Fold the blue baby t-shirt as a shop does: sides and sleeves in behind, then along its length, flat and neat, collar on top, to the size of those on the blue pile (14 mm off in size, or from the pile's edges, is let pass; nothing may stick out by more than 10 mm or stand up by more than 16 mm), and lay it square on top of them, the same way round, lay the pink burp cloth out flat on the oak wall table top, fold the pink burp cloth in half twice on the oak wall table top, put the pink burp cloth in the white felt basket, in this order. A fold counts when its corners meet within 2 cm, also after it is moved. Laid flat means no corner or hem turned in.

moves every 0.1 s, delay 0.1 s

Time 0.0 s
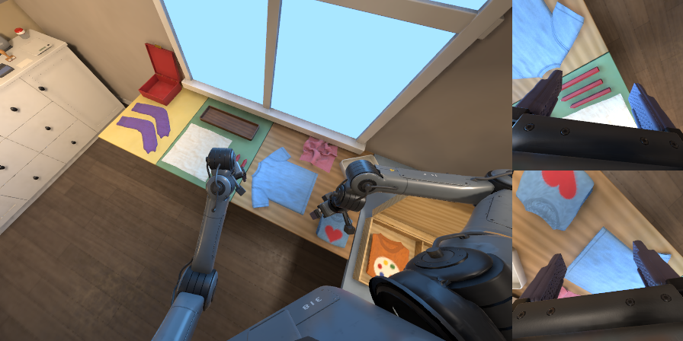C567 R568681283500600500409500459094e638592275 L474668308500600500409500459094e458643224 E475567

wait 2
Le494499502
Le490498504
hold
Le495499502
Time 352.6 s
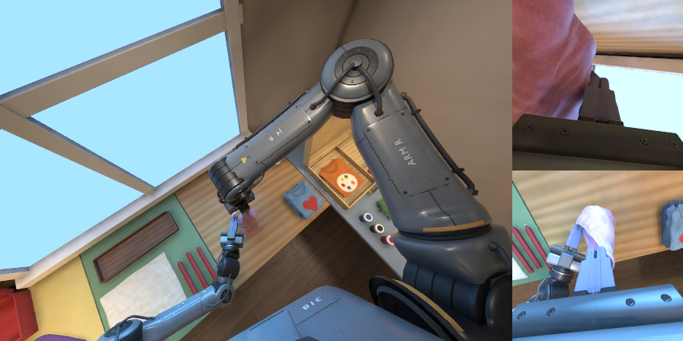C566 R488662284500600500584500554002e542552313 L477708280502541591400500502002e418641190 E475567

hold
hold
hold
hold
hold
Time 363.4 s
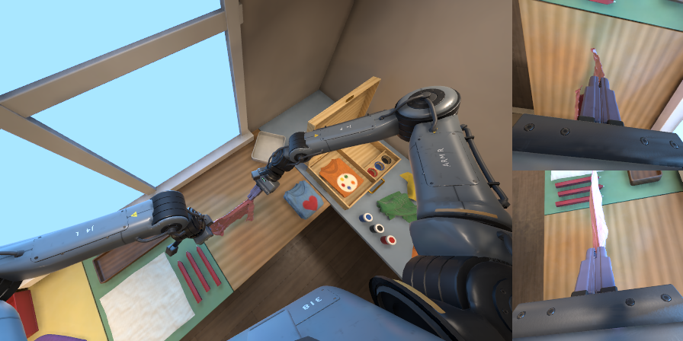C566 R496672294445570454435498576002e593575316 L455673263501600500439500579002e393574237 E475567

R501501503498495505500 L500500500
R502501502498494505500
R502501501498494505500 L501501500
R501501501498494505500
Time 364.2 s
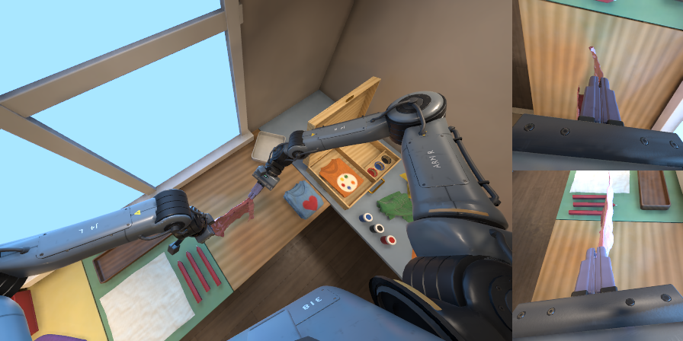C566 R496673295444558440423491563002e590579316 L456673264500600500439500579002e394575238 E475567

R500501501498495505500 L501500500
R500500501498496504500
hold
R500500500 L500500500
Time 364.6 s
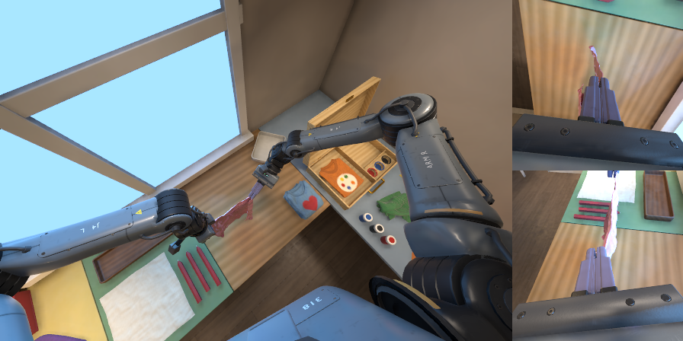C566 R496673295445553436420488559002e589580316 L457673264500600500439500579002e394575238 E475567

R501500500500499500500
hold
R500500500500500500500
hold
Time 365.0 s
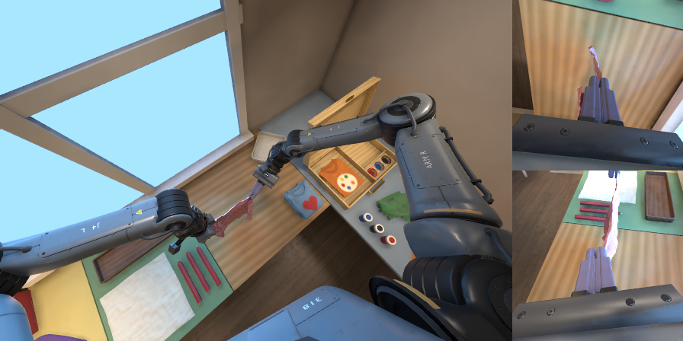C566 R496673295445553435419488558002e588580316 L457673264500600500439500579002e394575238 E475567

L500500500
hold
hold
hold
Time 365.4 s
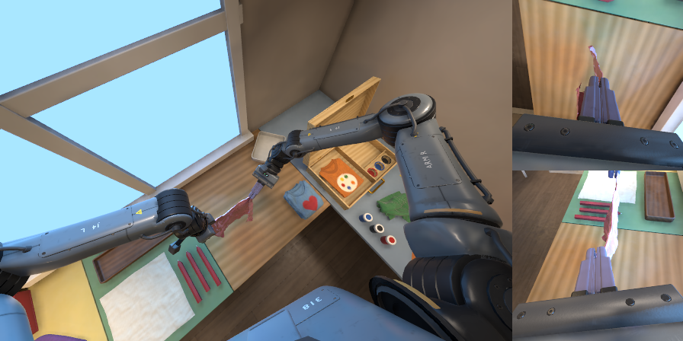C566 R496673295445553435420488558002e588580316 L457673264500600500439500579002e395575238 E475567

hold
hold
hold
hold
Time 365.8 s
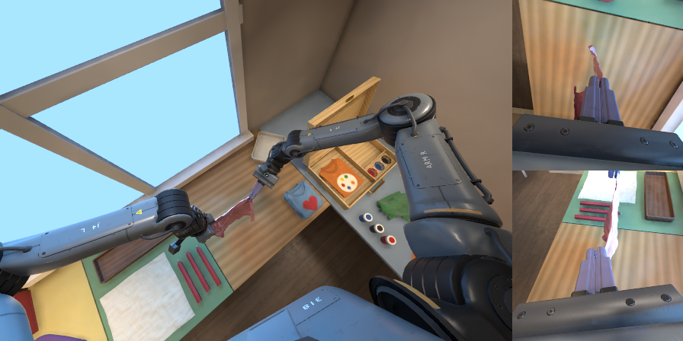C566 R496673295445553435420488558002e588580316 L457673264500600500439500579002e395575238 E475567

hold
hold
hold
hold
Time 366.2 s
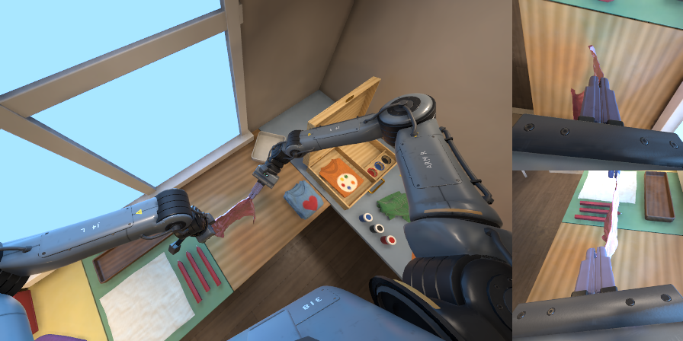C566 R496673295445553435420488558002e588580316 L457673264500600500439500579002e395575238 E475567

hold
hold
hold
hold
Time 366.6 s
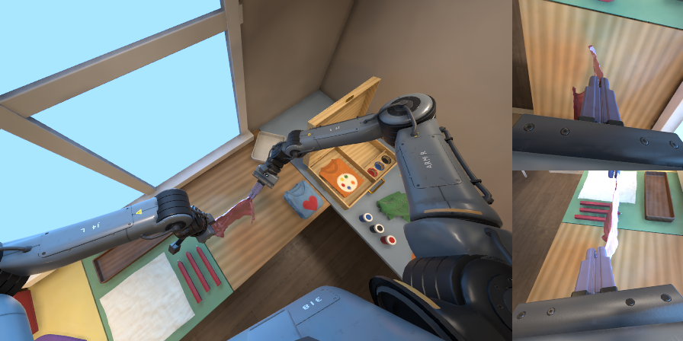C566 R496673295445553435420488558002e588580316 L457673264500600500439500579002e395575238 E475567

hold
hold
R501500506500501499500 L501500506
R501500511501502499500 L501499511
R502500514502502498500 L501499514
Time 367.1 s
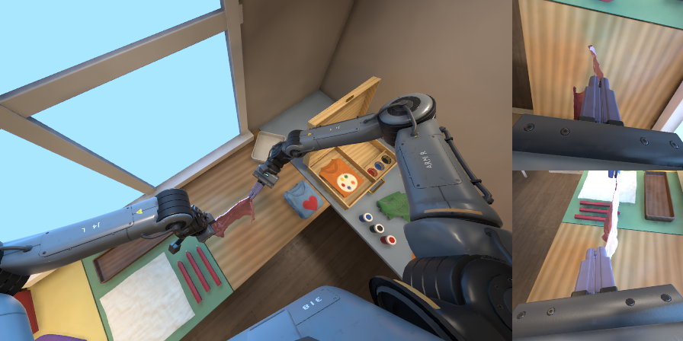C566 R497673296445553436420489559002e589580316 L457673265500600500439500579002e395575239 E475567

R502501514502502498500 L501499514e505497506
R501501514501502498500 L501499514e505496506
R502500514501503498500 L501499514e504497505
R501500514502503498500 L501499514e504497505
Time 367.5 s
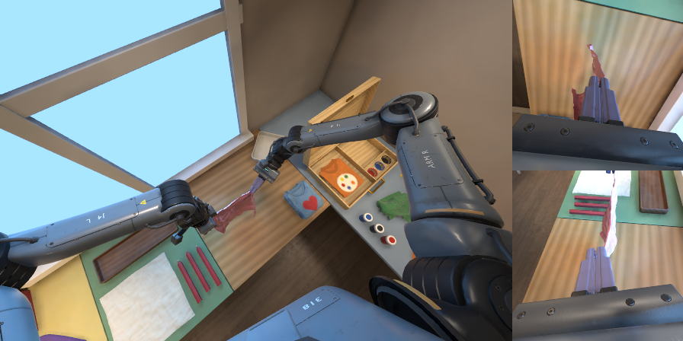C566 R497673303444556439422490562002e589579316 L457672272500600500439500579002e398573242 E475567

R502501513502503498500 L502500513
R501501513502503498500 L501500513
R501501513502503497500 L500499513
R500502512502503497500 L500499512
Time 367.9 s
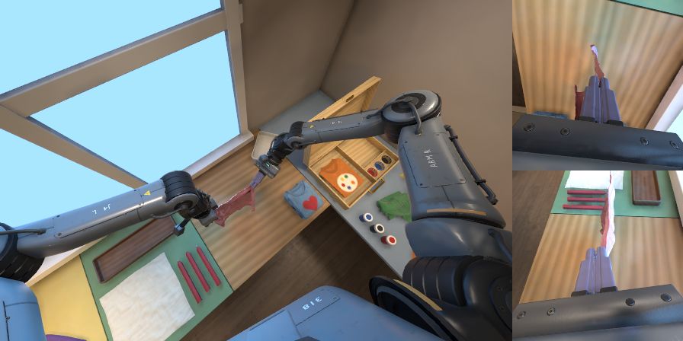C566 R496673306443559443425490565002e587577314 L456672275500600500439500579002e398572243 E475567

R500502511502503498500 L500500511
R500501510501503498500 L500500510
R499501510501503497500 L499500509
R498505509502503498500 L499501509
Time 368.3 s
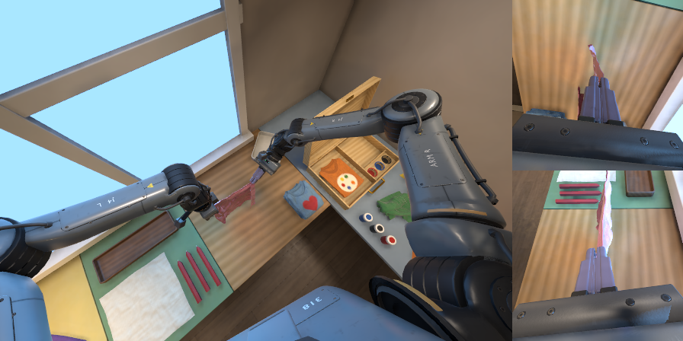C566 R496673311443563447428492569002e586577314 L456671281500600500439500579002e400572245 E475567

R497509508 L498503508
R498516506 L499505507
R498521506500500499500 L498507507
R498519504 L498507505
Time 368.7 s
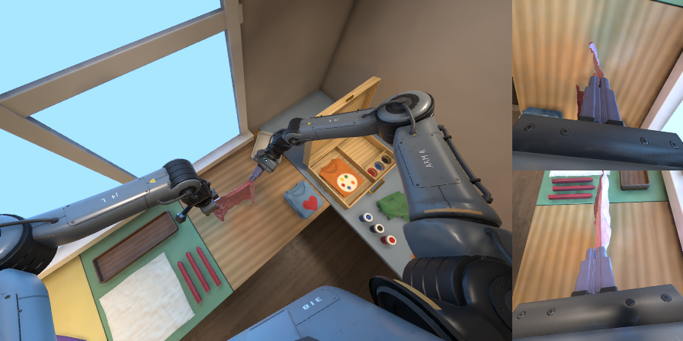C566 R495677314442564449429491570002e584579314 L456673284500600500439500579002e401573246 E475567

R499513502 L499506502
R499507500 L499504499
R499504499 L498503498
R496503498 L495502497
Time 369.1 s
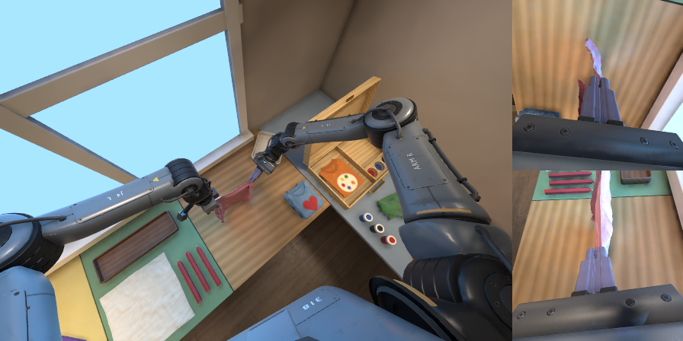C566 R494683315443564449429492570002e581583314 L455675285500600500439500579002e402575246 E475567

R495502496 L494502495
R494502495 L493502494
R494502494 L493502493
R493502492 L492501492
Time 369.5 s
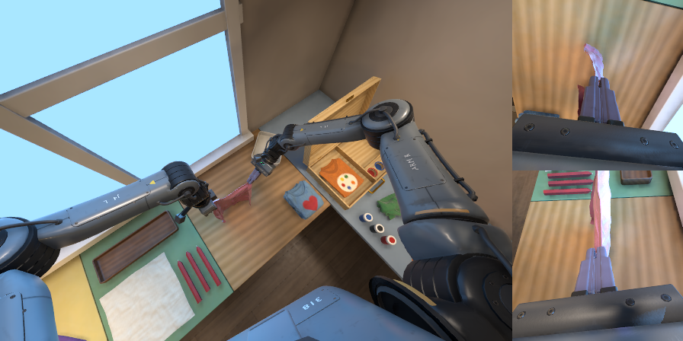C566 R492684313443564449429492570002e579584314 L453677283500600500439500579002e400575244 E475567

R492501491 L491501491
R491501490 L491501490
R491500490 L491501489
R491500490 L490501489e491497491
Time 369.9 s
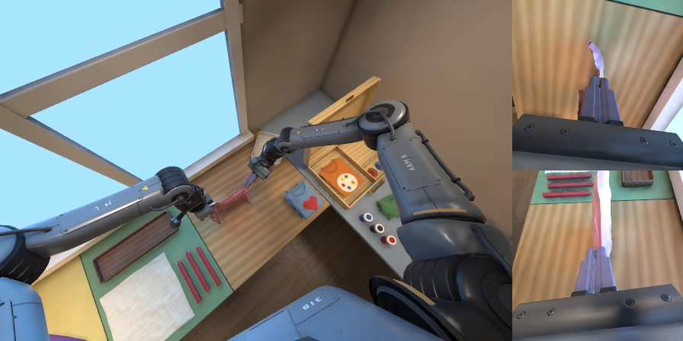C566 R488685309443564449429492570002e578585314 L450677280500600500439500579002e396575241 E475567

R491500489 L490501489e491495491
R491500489 L491500489
R493501490 L492500489
R496500494 L495500493
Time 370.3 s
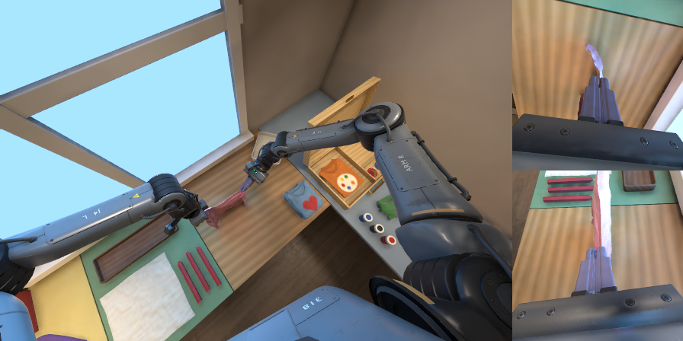C566 R486686306443564449429492570002e578587316 L447678277500600500439500579002e395575238 E475567

R499500498
hold
hold
hold
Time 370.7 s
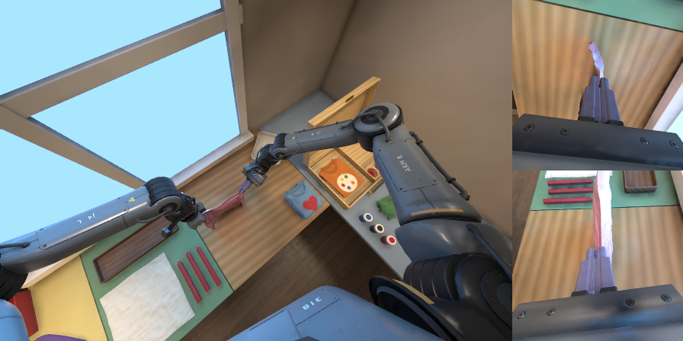C566 R485686305443564449429492570002e577587316 L446678275500600500439500579002e393575237 E475567

hold
hold
hold
hold
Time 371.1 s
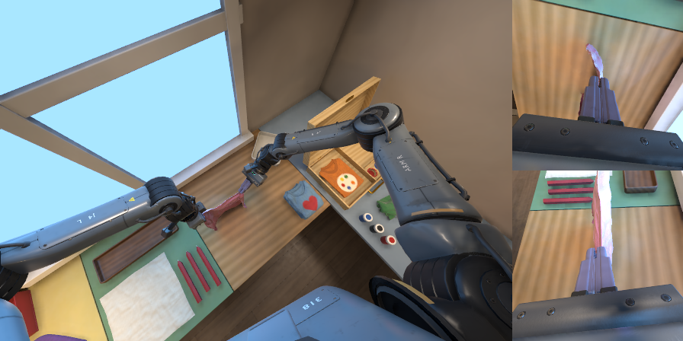C566 R485686305443564449429492570002e577587316 L446678275500600500439500579002e393575237 E475567

hold
hold
hold
hold
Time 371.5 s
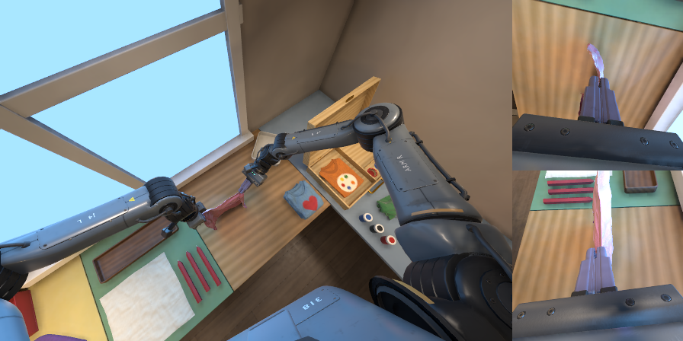C566 R485686305443564449429492570002e577587316 L446678275500600500439500579002e393575237 E475567

hold
hold
R500498502 L500498501
R500496504 L500496503
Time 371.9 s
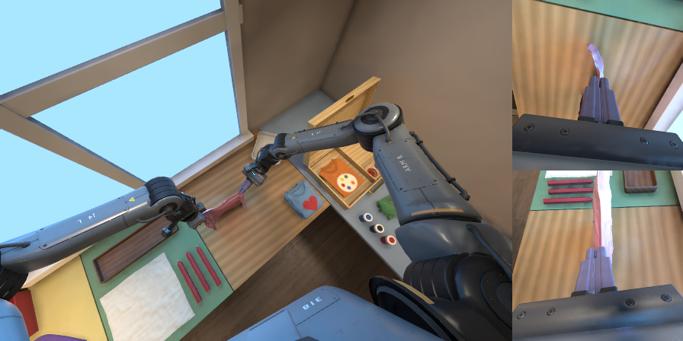C566 R485686305443564449429492570002e577587316 L446678275500600500439500579002e393575237 E475567

R501495506 L500494505
R501494507 L500494507
R500494509 L500494508
R500494510 L501494510
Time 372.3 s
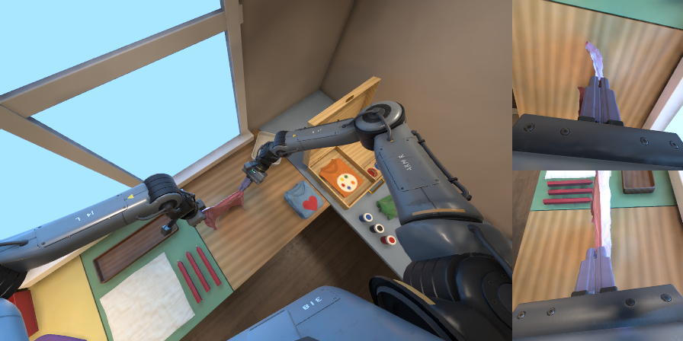C566 R485684307443564449429492570002e577585317 L446676277500600500438500579002e394574238 E475567

R501495511 L501495512
R502497514 L501496514
R501499515 L501498515
R501500516 L501499516
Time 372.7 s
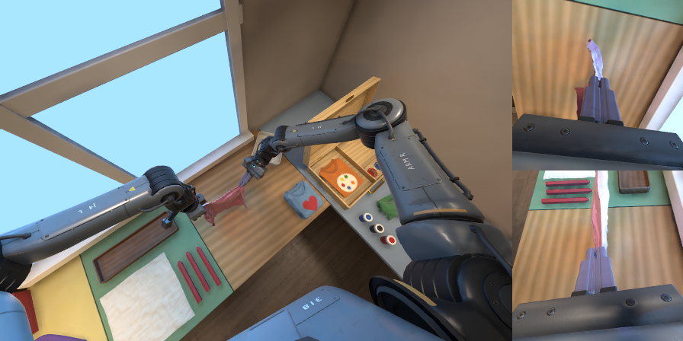C566 R485682312443564449429492570002e577584317 L447674282500600500439500579002e396573240 E475567

R501500517 L502500518
R501500519 L501500519
R502501520 L501501520
R502502520 L501501520
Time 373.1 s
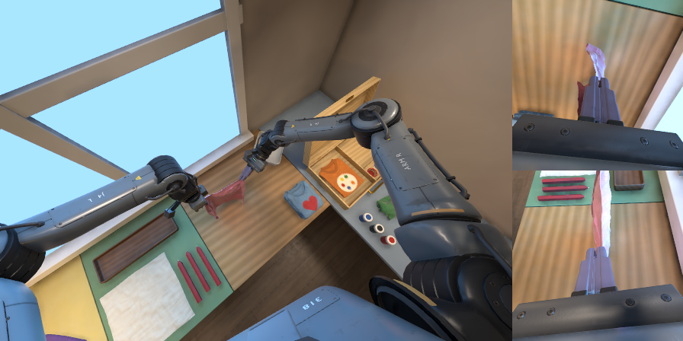C566 R485682320443564449429492569002e574585317 L447674290500600500439500579002e400573244 E475567

R502502519 L502501519
R502502518 L502501517
R502502515 L501502515
R501502512 L501502512
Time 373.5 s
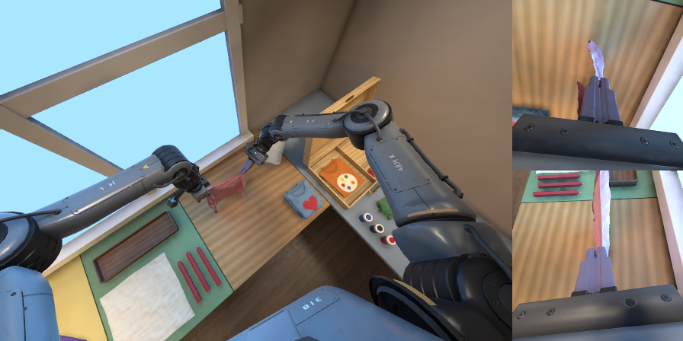C566 R486683328443564449429492570002e570586317 L448675298500600500439500579002e405574248 E475567

R501503507 L500503506
R500504501 L500504500e502499502
R500505498 L500506497
R500505497 L500506496
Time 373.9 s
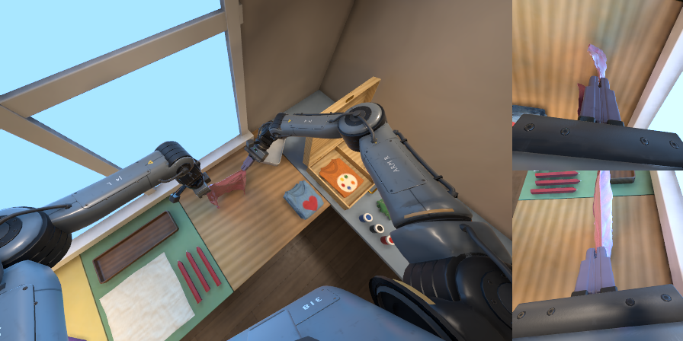C566 R487684331443564449428492569002e568587317 L448676301500600500439500579002e407574250 E475567

R501506496 L500507495
R501507495 L500508494
R501508494 L501509494
R501508493 L501509493
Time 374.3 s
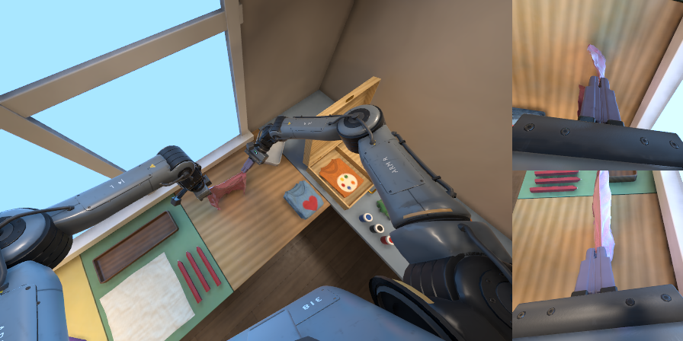C566 R487687329443564449429492570002e568589316 L448679299500600500439500579002e407576249 E475567

R502507492 L501510491
R502507490 L501510489
R502508488 L501510487
R501509486 L501511486
